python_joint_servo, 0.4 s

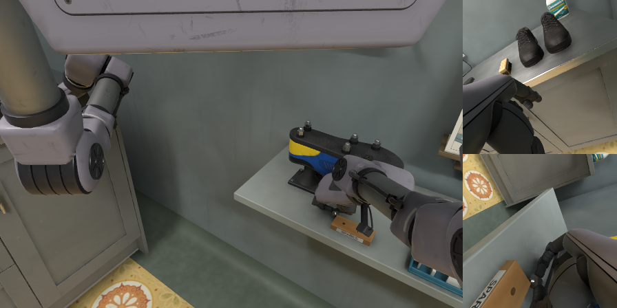R joints -36 1 107 22 -29 -77, 267 -268 790, 38 -36 -85, 63 77 -5, 2, tips 15 32 108, 22 56 110, 5 43 64, -12 41 57, -27 39 52. L joints 4 2 97 -33 -79 66, 475 382 953, 10 3 -99, -43 -90 -7, 96, tips 15 12 123, 26 -105 124, 5 -106 125, -16 -106 122, -40 -102 103. Torso joints 594. Base. Camera -280 17 1320, 84 -5 -54, -6 -100 -1
right.servo_j([-0.627, 0.016, 1.864, 0.381, -0.499, -1.338])
right.gripper.move(0.002)
right.move_thumb(0.015, 0.032, 0.108)
right.move_index(0.022, 0.056, 0.110)
right.move_middle(0.005, 0.043, 0.064)
right.move_ring(-0.012, 0.041, 0.057)
right.move_little(-0.027, 0.039, 0.052)
left.servo_j([0.069, 0.042, 1.686, -0.578, -1.375, 1.155])
left.gripper.move(0.096)
left.move_thumb(0.015, 0.012, 0.123)
left.move_index(0.026, -0.105, 0.124)
left.move_middle(0.005, -0.106, 0.125)
left.move_ring(-0.016, -0.106, 0.122)
left.move_little(-0.040, -0.102, 0.103)
torso.move(0.594)
base.move(0.000, 0.000, 0.000)

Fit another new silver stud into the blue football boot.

right.servo_j([-0.646, 0.008, 1.906, 0.363, -0.521, -1.324])
right.gripper.move(0.000)
right.move_thumb(0.017, 0.040, 0.105)
right.move_index(0.021, 0.049, 0.106)
right.move_middle(0.005, 0.044, 0.063)
right.move_ring(-0.012, 0.042, 0.056)
right.move_little(-0.027, 0.039, 0.051)
